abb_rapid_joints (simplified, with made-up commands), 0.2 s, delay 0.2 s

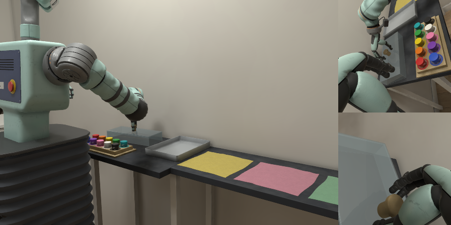R joints 55 12 -45 72 58 -71 29, 543 57 65, 0 0 -100, 71 71 0, 46, tips 13 10 105, 18 68 106, 3 69 105. L joints 3 48 29 138 133 -126 27, 301 312 233, 0 0 -100, -58 82 0, 81, tips 13 10 103, 18 -89 104, 3 -90 105. Torso joints 285. Base. Camera -512 -1113 429, 74 65 -18, 66 -75 -2
T_ROB_R: MoveAbsJ [54.9,11.9,-45.4,71.8,58.4,-71.3,28.6], v10, fine, tool0;
T_ROB_R: g_MoveTo 45.5;
T_ROB_R: Set_thumb [12.7,10.3,104.9];
T_ROB_R: Set_index [18.2,68.2,105.6];
T_ROB_R: Set_middle [2.9,68.7,105.1];
T_ROB_L: MoveAbsJ [3.4,48.0,29.0,137.5,132.7,-126.5,26.9], v10, fine, tool0;
T_ROB_L: g_MoveTo 80.6;
T_ROB_L: Set_thumb [12.7,10.3,103.3];
T_ROB_L: Set_index [17.8,-89.0,104.3];
T_ROB_L: Set_middle [3.4,-89.5,105.2];
Set_torso [285.4];
Set_base [0.0,0.0,0.0];

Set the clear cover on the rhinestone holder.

T_ROB_R: MoveAbsJ [54.9,11.9,-45.4,71.6,58.4,-71.1,28.4], v10, fine, tool0;
T_ROB_R: g_MoveTo 35.0;
T_ROB_R: Set_thumb [12.7,15.3,104.9];
T_ROB_R: Set_index [18.2,63.2,105.6];
T_ROB_R: Set_middle [3.9,63.7,105.1];
